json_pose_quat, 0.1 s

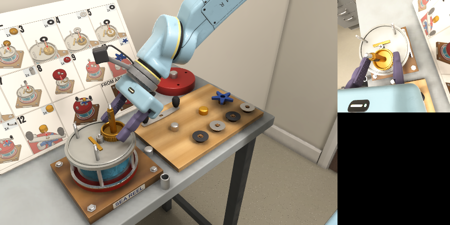R 550 319 112, 8 78 -62, 100 -9 1, 54. Camera 137 515 449, 62 -52 -59, -65 -76 -1
{"arm": {"position": [0.550, 0.319, 0.112], "rotation": [0.289, -0.664, -0.609, -0.324], "gripper": 0.054}}

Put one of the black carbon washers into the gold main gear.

{"arm": {"position": [0.548, 0.312, 0.122]}}
